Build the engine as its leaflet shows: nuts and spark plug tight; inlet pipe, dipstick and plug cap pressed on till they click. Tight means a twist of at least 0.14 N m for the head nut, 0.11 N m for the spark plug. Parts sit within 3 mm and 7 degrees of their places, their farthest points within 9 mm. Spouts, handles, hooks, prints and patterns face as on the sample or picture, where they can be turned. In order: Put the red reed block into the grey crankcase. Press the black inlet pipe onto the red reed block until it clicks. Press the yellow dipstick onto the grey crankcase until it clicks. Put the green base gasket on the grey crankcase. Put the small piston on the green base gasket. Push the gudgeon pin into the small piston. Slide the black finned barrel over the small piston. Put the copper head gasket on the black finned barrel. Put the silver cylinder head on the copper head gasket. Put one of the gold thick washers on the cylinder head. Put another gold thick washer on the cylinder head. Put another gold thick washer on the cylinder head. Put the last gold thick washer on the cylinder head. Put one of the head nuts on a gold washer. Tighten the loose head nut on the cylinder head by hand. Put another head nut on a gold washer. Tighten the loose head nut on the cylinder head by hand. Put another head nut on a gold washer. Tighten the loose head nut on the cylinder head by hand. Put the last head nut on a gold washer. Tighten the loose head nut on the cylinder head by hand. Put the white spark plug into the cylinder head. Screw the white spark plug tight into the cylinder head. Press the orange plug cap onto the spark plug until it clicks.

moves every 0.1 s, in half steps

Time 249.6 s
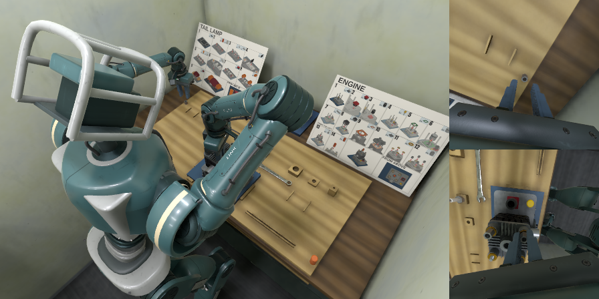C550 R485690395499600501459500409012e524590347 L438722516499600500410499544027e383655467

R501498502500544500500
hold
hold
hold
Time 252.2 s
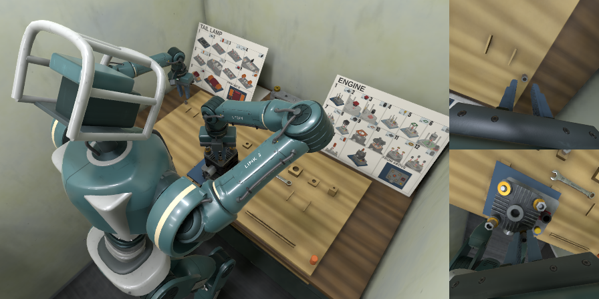C550 R485689395499600501599501486012e537606348 L438722516499600500410499544027e382655467

R500500500498574501500
hold
R500500500500506500500
hold
hold
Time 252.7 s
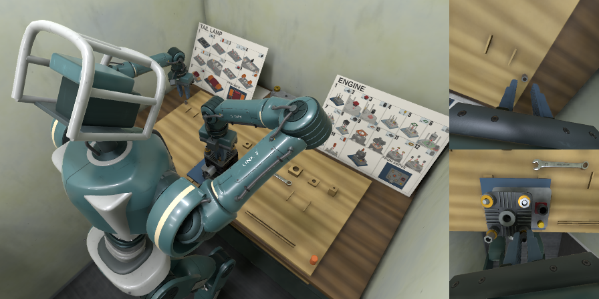C550 R485689395499600501590501456012e536604348 L438722516499600500410499544027e383655467

R500500500500530500500e492486499
R500500500498560501500
R500500500498574501500
R500498500501570502500
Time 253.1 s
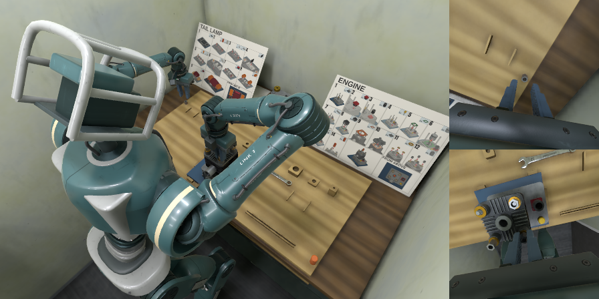C550 R485689395499600501571501430012e534601348 L438722516499600500410499544027e383655467

R500498500501548502500
hold
hold
hold
hold
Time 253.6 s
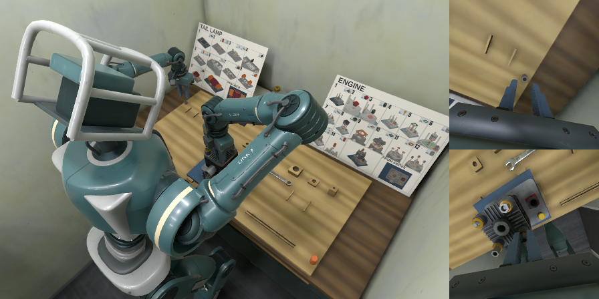C550 R485689395499600501556501417012e533599347 L438722516499600500410499544027e382655467

hold
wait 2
R498498501500532500500
R498496501500560500500
R498496501501576502500e479472498
